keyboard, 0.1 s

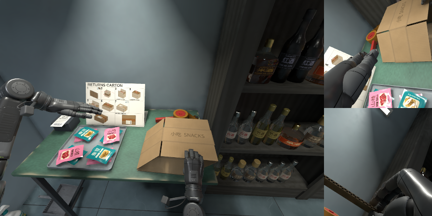R 116 536 401, 9 34 93, 3 -94 34, 5, tips 15 35 124, 21 55 125, 4 55 125, -12 51 121, -28 54 109. L -359 401 449, 4 100 3, -82 5 -57, 30, tips 56 -104 74, 27 -144 96, 4 -153 102, -18 -145 97, -40 -122 85. Base. Head -2 34. Camera 1440, 0 57 82, 100 0 0

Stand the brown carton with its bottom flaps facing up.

R> x4 thumb 0 -2 0 middle -1 4 0 ring 0 -2 0 little 0 -1 0
